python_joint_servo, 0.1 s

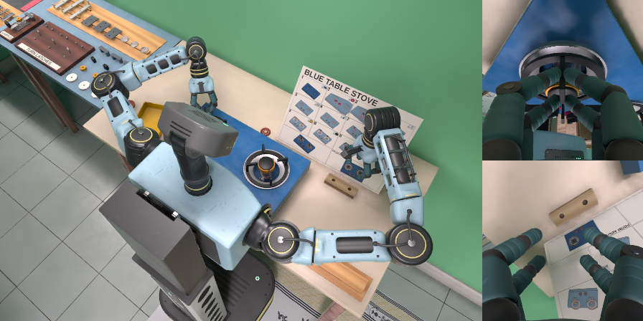R joints 106 63 -89 107 102 -103 -15, 443 -278 166, 0 0 -100, 50 87 0, 43, tips 18 -30 131, 19 30 131, -19 29 131, -19 -29 131. L joints 75 73 -63 113 -63 105 0, 356 261 128, -31 -30 -90, 70 -72 -1, 0, tips 18 8 130, 19 -8 130, -19 -8 131, -19 8 131. Torso joints 581. Base. Camera -208 -353 1120, 41 34 -85, 60 -80 -3
right.servo_j([1.855, 1.104, -1.549, 1.863, 1.780, -1.794, -0.268])
right.gripper.move(0.043)
right.move_thumb(0.018, -0.030, 0.131)
right.move_index(0.019, 0.030, 0.131)
right.move_middle(-0.019, 0.029, 0.131)
right.move_ring(-0.019, -0.029, 0.131)
left.servo_j([1.304, 1.269, -1.095, 1.965, -1.098, 1.837, -0.005])
left.gripper.move(0.000)
left.move_thumb(0.018, 0.008, 0.130)
left.move_index(0.019, -0.008, 0.130)
left.move_middle(-0.019, -0.008, 0.131)
left.move_ring(-0.019, 0.008, 0.131)
torso.move(0.581)
base.move(0.000, 0.000, 0.000)

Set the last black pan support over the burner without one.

right.gripper.move(0.044)
right.move_thumb(0.019, -0.030, 0.131)
right.move_index(0.019, 0.029, 0.131)
left.servo_j([1.286, 1.274, -1.102, 1.963, -1.103, 1.819, -0.021])
left.move_thumb(0.018, -0.006, 0.123)
left.move_index(0.019, 0.014, 0.117)
left.move_middle(-0.019, 0.018, 0.115)
left.move_ring(-0.019, -0.018, 0.115)
